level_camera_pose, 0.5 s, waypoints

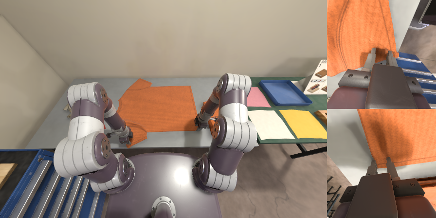R 261 752 367, 0 100 0, -2 0 100, 30. L -242 752 268, 0 100 1, 2 1 -100, 33. Base. Head 0 54. Camera 1566, 0 81 58, 100 0 0
R565688342500600500498500600030 L439688317500600501502501400033 B500500500 E500500

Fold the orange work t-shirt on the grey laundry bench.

R565689342500600500498500600030 L440688317499600501502501400033
